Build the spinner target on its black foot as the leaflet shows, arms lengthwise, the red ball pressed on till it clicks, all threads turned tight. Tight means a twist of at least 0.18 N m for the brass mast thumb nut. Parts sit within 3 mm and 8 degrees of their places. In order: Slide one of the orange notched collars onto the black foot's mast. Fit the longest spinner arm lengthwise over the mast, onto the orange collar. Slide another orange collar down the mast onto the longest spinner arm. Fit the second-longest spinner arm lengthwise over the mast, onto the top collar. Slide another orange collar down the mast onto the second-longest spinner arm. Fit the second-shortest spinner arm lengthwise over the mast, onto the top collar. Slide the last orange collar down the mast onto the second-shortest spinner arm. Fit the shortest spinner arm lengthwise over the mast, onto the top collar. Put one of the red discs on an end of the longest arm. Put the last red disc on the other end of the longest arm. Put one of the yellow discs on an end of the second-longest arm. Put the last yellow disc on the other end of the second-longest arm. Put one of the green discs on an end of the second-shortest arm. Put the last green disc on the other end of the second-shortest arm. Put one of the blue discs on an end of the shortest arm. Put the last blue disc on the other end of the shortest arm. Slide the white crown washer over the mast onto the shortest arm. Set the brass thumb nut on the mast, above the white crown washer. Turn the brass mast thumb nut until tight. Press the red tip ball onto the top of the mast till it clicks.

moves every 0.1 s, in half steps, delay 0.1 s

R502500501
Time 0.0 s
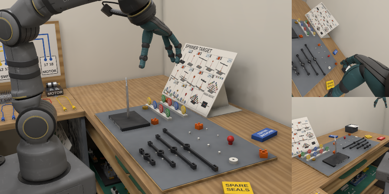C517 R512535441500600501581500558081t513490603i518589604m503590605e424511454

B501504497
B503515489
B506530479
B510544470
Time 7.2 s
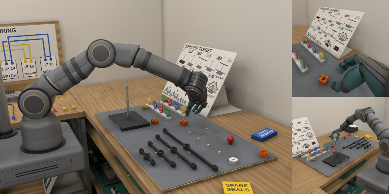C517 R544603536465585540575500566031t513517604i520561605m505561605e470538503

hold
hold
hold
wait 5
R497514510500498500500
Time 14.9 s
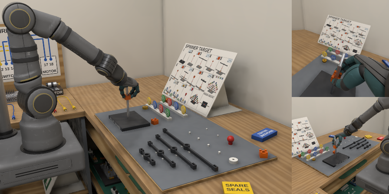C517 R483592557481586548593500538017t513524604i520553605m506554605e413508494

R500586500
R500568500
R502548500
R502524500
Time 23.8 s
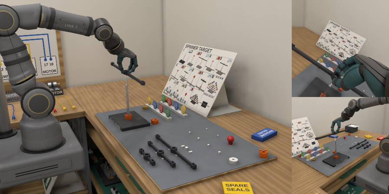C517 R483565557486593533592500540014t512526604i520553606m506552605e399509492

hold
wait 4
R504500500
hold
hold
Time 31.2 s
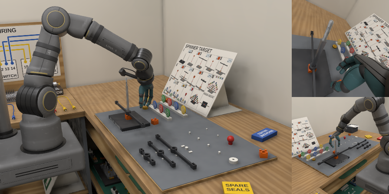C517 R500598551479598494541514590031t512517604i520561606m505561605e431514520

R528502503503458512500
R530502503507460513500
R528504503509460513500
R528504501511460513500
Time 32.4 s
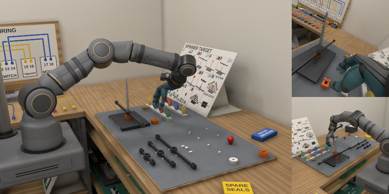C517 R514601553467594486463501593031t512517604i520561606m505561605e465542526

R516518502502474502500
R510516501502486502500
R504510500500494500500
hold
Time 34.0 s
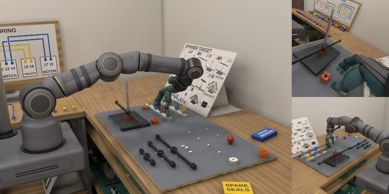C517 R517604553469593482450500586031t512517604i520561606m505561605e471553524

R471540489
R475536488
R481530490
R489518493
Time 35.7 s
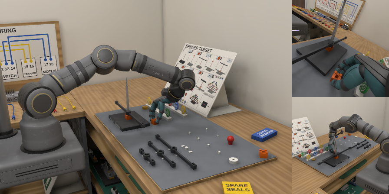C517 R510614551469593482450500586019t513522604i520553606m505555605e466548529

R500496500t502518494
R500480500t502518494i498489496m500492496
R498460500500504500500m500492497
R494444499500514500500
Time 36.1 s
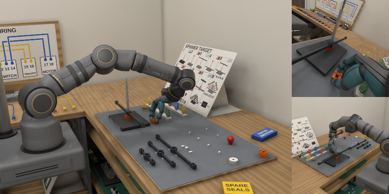C517 R510613551469593482450500586017t512524604i520553606m505554605e466548529

R490438499500526502500
R488440501500536502500
R486444501500542500500
R484448500500544500500e454442496
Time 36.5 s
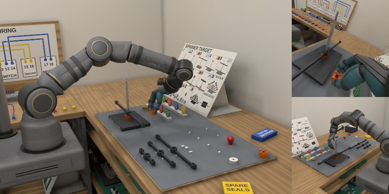C517 R509603551467593486462500593017t512524604i520553605m506554605e462539527

R484448500500544500500
R484450502500544500500
R486450503500544500500
R484450500500542500500
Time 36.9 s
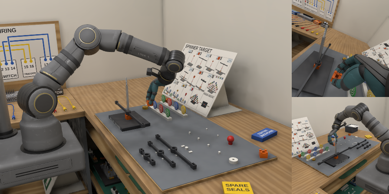C517 R506593552464593496489500599017t512524604i520553605m506554605e453528526

R484450500500542502500
R484450500500544500500
R484450502500544500500
R484450502500544500500
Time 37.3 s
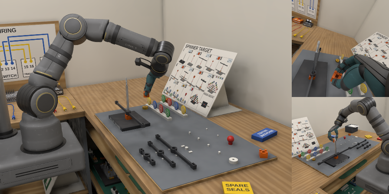C517 R503584552464593506517501599017t512524604i520553605m506554605e443519522

R482450502500542500500
R482452502500544500500
R480454502500544500500
R478456502498544500500
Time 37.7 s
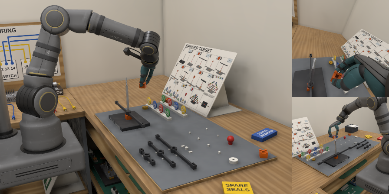C517 R499575553467593515543500590017t512524604i520553605m506554605e431512513

R476458504498542500500
R474462503500542500500
R471464505500544498500
R467468509500544498500
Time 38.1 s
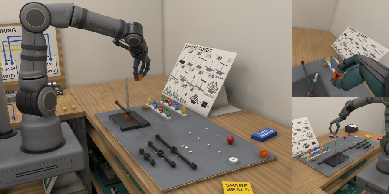C517 R495568554472593523566501575017t512524604i520553605m506554605e421508497

R461472510500544498500t504518494i498490497
R459482510502542500500
R459490510502540500500
R467502509500530500500
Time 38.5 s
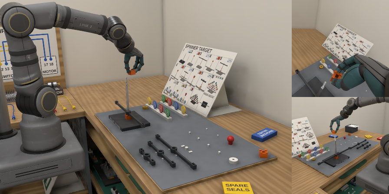C517 R488563556481594530584500554017t513524604i520553606m506554605e411509484

R477510506500520500500
R490512503500510500500
hold
Rt501518494i499489496
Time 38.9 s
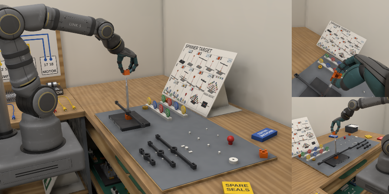C517 R483564557486593533591500540017t514524604i520553606m506554605e406510482

hold
hold
hold
hold
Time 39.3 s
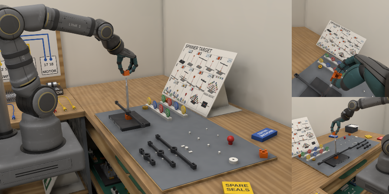C517 R483565557486593533592500540017t513524604i521553605m506554605e405510482

R502500500500502502500
hold
hold
hold
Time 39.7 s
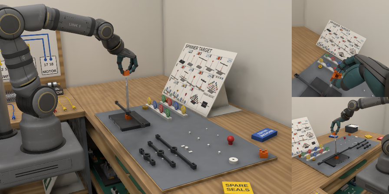C517 R483565558485593533592501539017t513524604i521553605m506554605e406510482

R502504498504504500500
R502508498506506503500
R502512498506506503500
R502514498
R502520500
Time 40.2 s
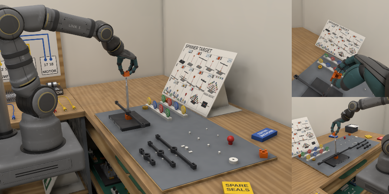C517 R483566557485592535593501537017t513524604i521553605m506554605e405510482

R502526500
R502530500
R500532498
R502528500
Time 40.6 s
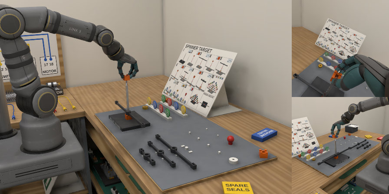C517 R483570557485592536593501536017t513524604i521553605m506554605e406510483

R502524500
R502520500
R500516498
R500510498
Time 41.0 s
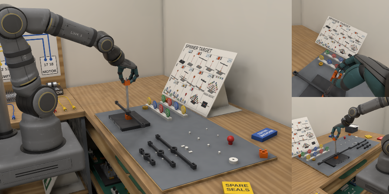C517 R483575558485592536593501536017t513524604i521553605m506554605e407510483

R502506500
hold
R502500500
hold
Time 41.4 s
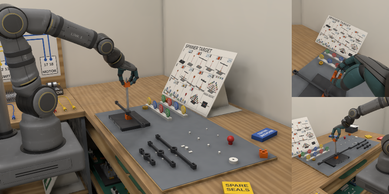C517 R483576557485592536593501536017t513524604i521553605m506554605e408509484

R500504500
R502524500
R502548500
R502572500
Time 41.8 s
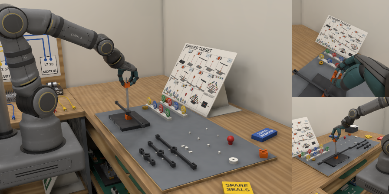C517 R483578557485592536593501536017t513524604i521553605m506554605e408509484

R500584502
R500588502
R502584500
R502568500
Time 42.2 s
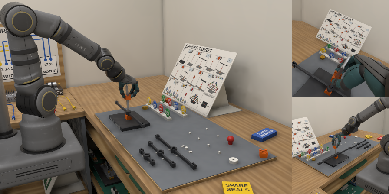C517 R483592557485592536593501536017t512524604i521553605m506554605e415508487

R502550500
R502530500
hold
hold
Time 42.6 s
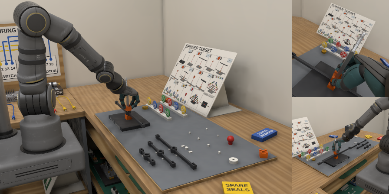C517 R483602557485592536593501536017t513524604i521553605m506554605e423509488

hold
Rt502515496i498492498m499494497
Rt501506499i499497499m500498499
Rt500499500i500501500m500501500
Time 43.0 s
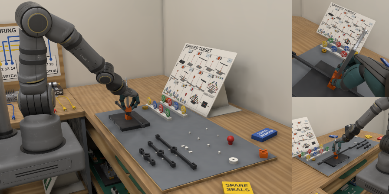C517 R483602557485592536593501536017t513524604i521553605m506554605e424509487

Rt500499500
R500500500t500499500i500502500m500502500
Rt500498500i500502500m500503500
Rt500495500i500506500m500505500
Ri500506500
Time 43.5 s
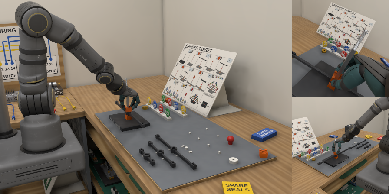C517 R483602557486592536593501536022t513521605i521555606m506556605e424509487

Rt500497500
hold
R502498498m500501501
R508494485i499500500
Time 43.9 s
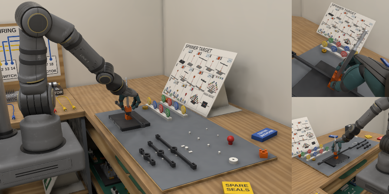C517 R483602557486592536593501536031t512517605i521561606m506560605e424509487

R515488467m500501500
R523484448
R526484438500502502500
R533488429495510510500
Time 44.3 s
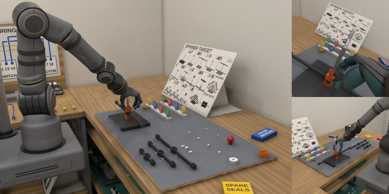C517 R485601553485592536593501536031t512517605i520561606m506561605e422509484

R539492426492518517500
R541498430488526523500
R538502437487530527500
R536504443485530527500
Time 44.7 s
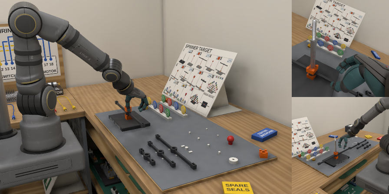C517 R491599540481592534596510527032t512517605i520561606m506562605e419509486

R535504447487530527500
R538504443485530527500
R540504438487530527500
R548504422490522523500
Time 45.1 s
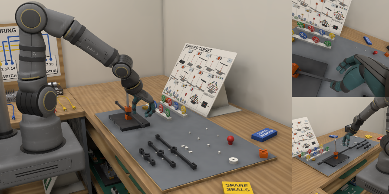C517 R497599529471591531596528507032t512517605i520561606m506562605e421508497

R553504407493512513500
R554504405498496498500
R549504412506482484500
R539504427510472477500
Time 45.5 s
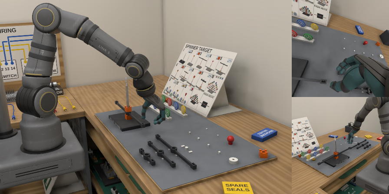C517 R506600514465589530593537497032t512517605i520561606m506562605e431511509

R532502439511468473500
R529502447511468473500
R527502448511468473500
R530502443511470471500e554522485
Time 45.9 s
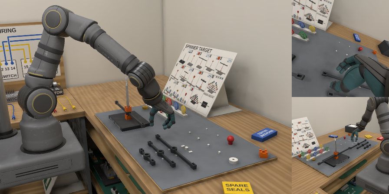C517 R513600502474592530596522517032t512517605i520561606m506562605e438513507

R532502437511470473500
R541504426510474477500
R546506418508480485500
R539514427503490490500
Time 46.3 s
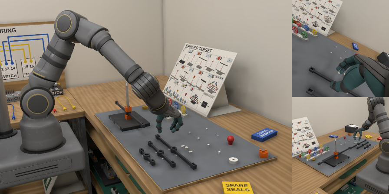C517 R519601490483593532593504535032t512517605i520561606m506562605e449518503

R527518448500496496500
R514516475
hold
hold
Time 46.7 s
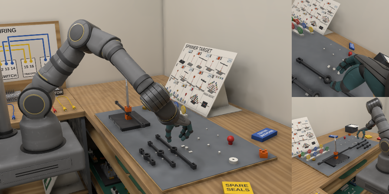C517 R525604480485593533592500540032t512517605i520561606m506562605e458525498

hold
hold
R500500500
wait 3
R497514508t500503500i500498500
R496528516t501507499i500496500m500497500
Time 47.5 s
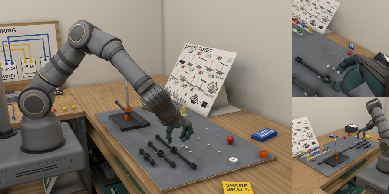C517 R525604480485593533592500540031t512517605i520561606m506562605e458525498

R496540522t500501500i500499500m500498500
R496542522
R496538518
R494530516
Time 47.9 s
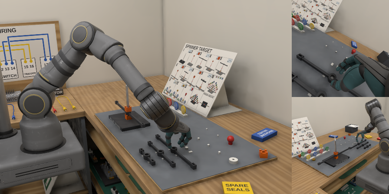C517 R524611483485593533592500540027t513520605i520559606m506560605e460526499

R497518510
hold
hold
hold
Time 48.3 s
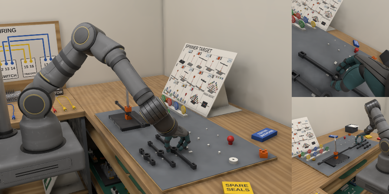C517 R524614485485593533592500540028t513519605i520560606m506560605e460527499

Rt500503500i500496500m500498500
Rt500505500i500494500m500495500
Rt500505500i500494500
Rt500505500i500494500m500495500
Rt500505500i500494500m500495500
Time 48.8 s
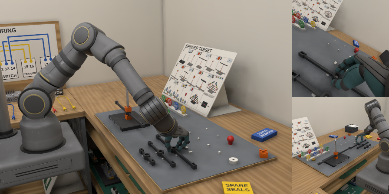C517 R524614485485593533592500540019t513523605i520554606m506555605e460527499

Rt500500499i500499499m500495500
Rt500505498i500496498m500499499
Rt501513496i499494498m499497498
Rt502520494i499491498m499494497
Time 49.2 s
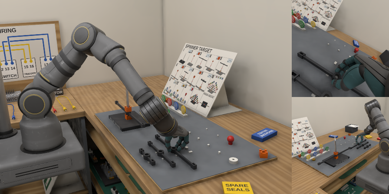C517 R524614485485593533592500540017t512523604i520552605m506553605e460527499

Rt502519494i498491497m499493497
R500496500m500492497
R502480498t501512497i499494498m500495498
R500460500
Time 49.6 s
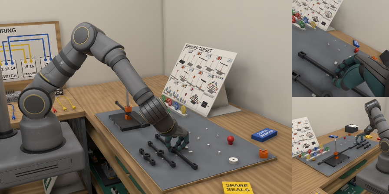C517 R524614485485593533592500540014t513525604i520551605m505553605e460526499

R495440510
R488426523500500498500e452462517
R476416544502500496500
R466410561503500494500
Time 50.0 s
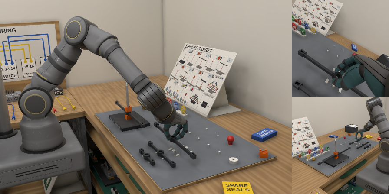C517 R522603487486594533592499540015t513525604i521551605m505554605e455522501

R459408572505500490500t502514496i498493498m500493497
R454408576505500488500t502515495i498492497m500492497
R454408578505500488500t502517494i498491497
R454410578505500490500
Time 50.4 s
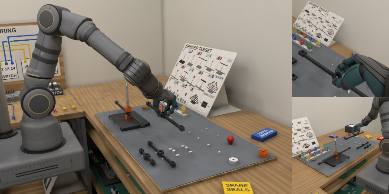C517 R515586501492593535592493539014t513525604i520551605m505553605e436511501

R454414582505498494500
R454420584
R451428592500498502500
R448438595497500506500
